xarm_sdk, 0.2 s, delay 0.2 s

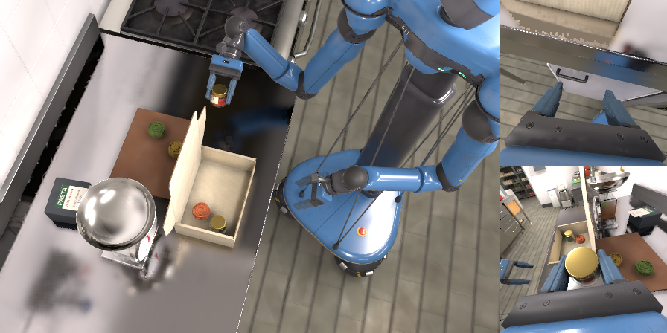R 427 -412 1097, 79 47 -39, 51 -86 0, 53. L 389 -63 861, 45 -50 -74, -80 -60 -8, 76. Base. Camera 1022 231 2469, -33 -27 -90, -71 70 5
right.set_servo_cartesian([427.0, -412.2, 1096.6, 179.3, -66.9, 31.4])
right.set_gripper_position(480)
left.set_servo_cartesian([389.0, -62.8, 860.7, -174.2, -42.0, -57.0])
left.set_gripper_position(687)
base.move(0.0, 0.0, 0.0)

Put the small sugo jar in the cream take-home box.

right.set_servo_cartesian([464.8, -325.2, 1058.1, 179.9, -62.9, 41.2])
right.set_gripper_position(439)
left.set_servo_cartesian([389.3, -62.7, 860.6, -174.2, -42.0, -57.0])
